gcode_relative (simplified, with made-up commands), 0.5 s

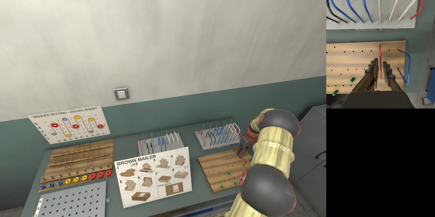R 492 -506 947, -1 0 -100, -1 -100 0, 14. Base. Camera 59 163 1898, 72 -19 -67, -25 -97 0

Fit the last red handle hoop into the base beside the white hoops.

G91 G1 X0.1 Y0.4 Z-7.5
